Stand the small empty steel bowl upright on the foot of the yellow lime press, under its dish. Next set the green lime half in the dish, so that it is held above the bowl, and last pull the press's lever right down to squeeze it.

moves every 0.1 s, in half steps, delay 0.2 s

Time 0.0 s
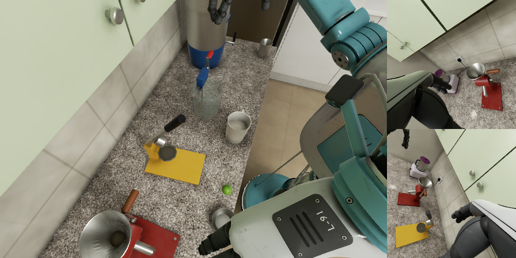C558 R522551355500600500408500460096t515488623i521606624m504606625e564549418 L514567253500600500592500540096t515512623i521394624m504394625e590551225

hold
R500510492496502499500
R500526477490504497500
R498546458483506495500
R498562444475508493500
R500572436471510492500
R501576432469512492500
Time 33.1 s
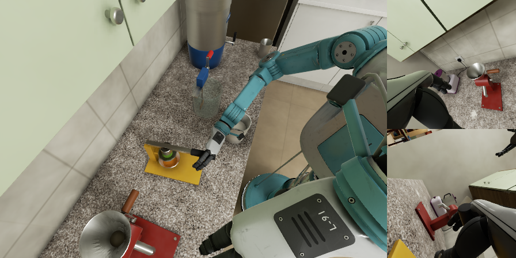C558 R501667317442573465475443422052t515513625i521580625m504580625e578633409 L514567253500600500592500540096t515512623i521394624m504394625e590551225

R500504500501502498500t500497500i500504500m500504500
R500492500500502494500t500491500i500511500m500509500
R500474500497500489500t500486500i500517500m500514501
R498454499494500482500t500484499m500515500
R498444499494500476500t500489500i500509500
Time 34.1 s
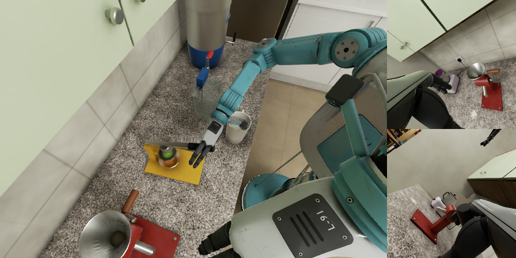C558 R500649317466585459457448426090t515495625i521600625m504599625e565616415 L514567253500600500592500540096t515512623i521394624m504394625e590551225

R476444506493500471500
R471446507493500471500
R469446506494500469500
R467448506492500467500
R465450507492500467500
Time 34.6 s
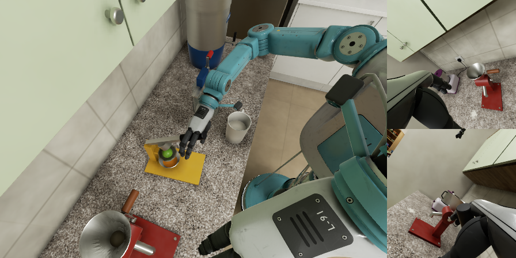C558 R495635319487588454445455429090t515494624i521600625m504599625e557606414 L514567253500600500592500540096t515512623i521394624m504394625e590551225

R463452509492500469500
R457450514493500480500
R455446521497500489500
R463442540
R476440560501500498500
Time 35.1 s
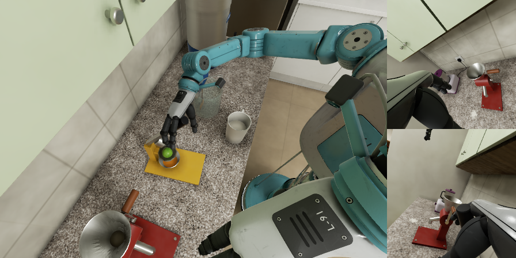C558 R484619323510585448435466432090t515494624i521600625m504599625e549604406 L514567253500600500592500540096t515512623i521394624m504394625e590551225

R501446577501504498500
R523458585501506498500
R544472586502510501500
R557480583504514501500e583424592
R561486576504516499500
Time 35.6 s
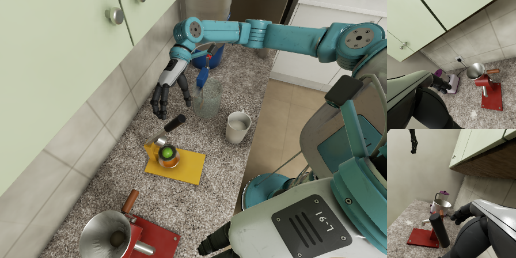C558 R485607340510585448433467434090t515494624i521600625m504599625e557595418 L514567253500600500592500540096t515512623i521394624m504394625e590551225

R559488567504514499500
R546492553502510499500
R529494541502508499500
R515496522501504498500
hold
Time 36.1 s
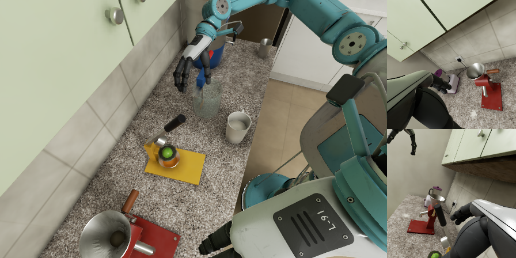C558 R500604359503587450424469442090t515494624i521600625m504599625e578565432 L514567253500600500591500540096t515512623i521394624m504394625e590551225

hold
hold
R500500500
hold
hold
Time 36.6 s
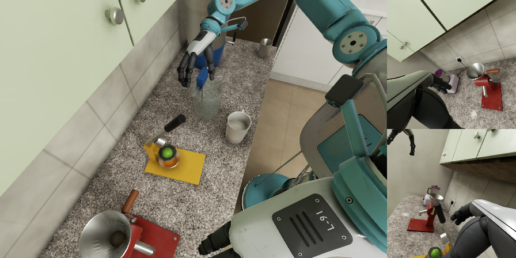C558 R500604360503587450424470443090t515494624i521600625m504599625e579564432 L514567253500600500592500540096t515512623i521394624m504394625e590551225

hold
hold
hold
hold
hold
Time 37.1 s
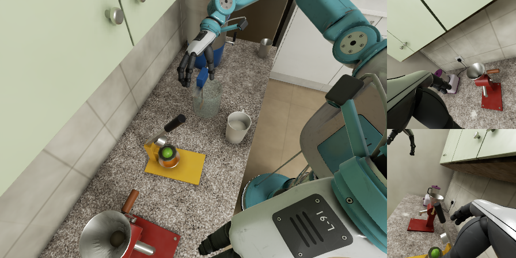C558 R500604360503587450424470442090t515494624i521600625m504599625e579565432 L514567253500600500592500540096t515512623i521394624m504394625e590551225

hold
hold
hold
hold
hold
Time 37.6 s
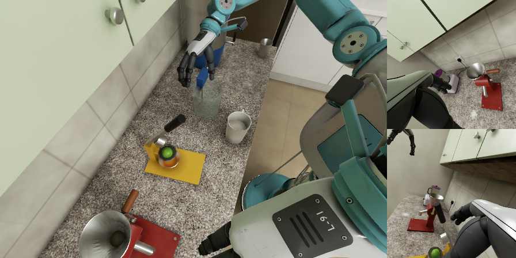C558 R500604360503587450424470442090t515494624i521600625m504599625e579565432 L514567253500600500592500540096t515512623i521394624m504394625e590551225

hold
hold
hold
hold
hold
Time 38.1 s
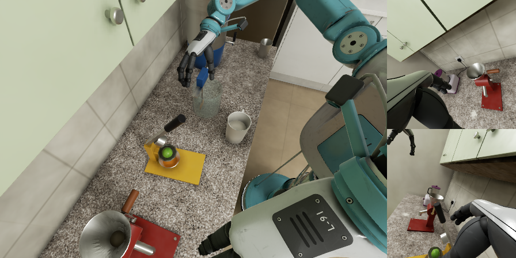C558 R500604360503587450424470442090t515494624i521600625m504599625e579565432 L514567253500600500592500540096t515512623i521394624m504394625e590551225

done
